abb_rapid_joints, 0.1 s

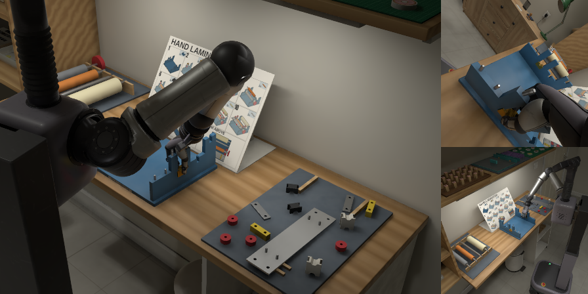R joints 134 35 19 121 -34 -17 -58, 393 -102 920, -4 -15 -99, 21 97 -16, 16, tips 12 23 105, 17 52 105, 3 52 105, -11 68 102. Torso joints 815. Base. Camera -654 -753 1779, 75 38 -54, 46 -89 2
MoveAbsJ [133.6,35.1,18.5,121.2,-33.7,-17.2,-57.9], vmax, fine, tool0;
g_MoveTo 16.3;
Set_thumb [12.3,23.4,104.8];
Set_index [17.3,52.4,105.2];
Set_middle [3.0,52.2,105.1];
Set_ring [-10.9,68.2,102.1];
Set_torso [815.5];
Set_base [0.0,0.0,0.0];

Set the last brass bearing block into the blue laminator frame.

g_MoveTo 19.1;
Set_thumb [12.3,21.4,104.8];
Set_index [17.3,54.4,105.2];
Set_middle [3.0,54.2,105.1];
Set_ring [-10.9,71.2,102.1];
Set_base [0.0,0.2,0.0];
